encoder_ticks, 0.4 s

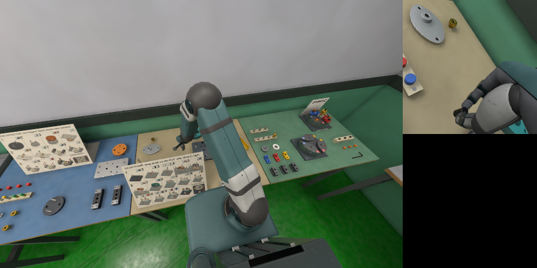R joints -21 43 118 -9 1, 507 186 114, -16 -5 -99, 92 34 -17, 0, tips 15 36 124, 16 58 125, 6 44 63. Torso joints 777. Base. Camera 13 158 900, 59 -12 -80, -20 -98 0
1812,2538,3396,1948,2055,0,15,36,124,16,58,125,6,44,63,777,0,0,2048

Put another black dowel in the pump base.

1944,2543,3467,1830,2047,0,17,47,121,18,47,120,6,44,63,777,0,0,2048
